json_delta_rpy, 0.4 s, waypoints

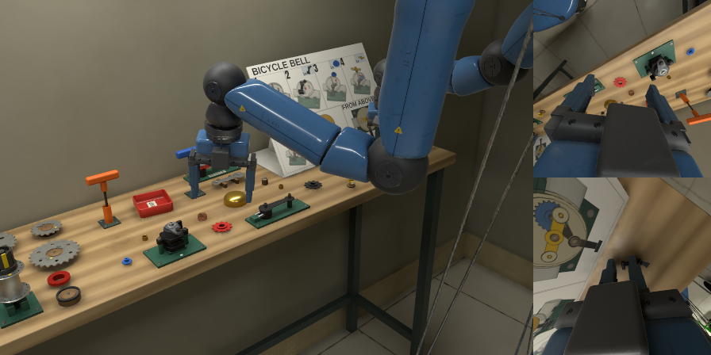R 638 -140 25, 20 -16 -97, -62 -79 0, 24. L 375 438 131, 14 4 -99, 45 89 11, 94. Base. Camera -516 733 603, 83 -36 -43, -42 -91 -4

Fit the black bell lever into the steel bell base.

{"right": {"position": {"x": -0.3, "y": 0.2, "z": -5.4}}, "left": {"position": {"x": 0.0, "y": -0.1, "z": 0.2}}, "base": {"forward": 0.0, "left": 0.1, "turn_left": 0.0}}
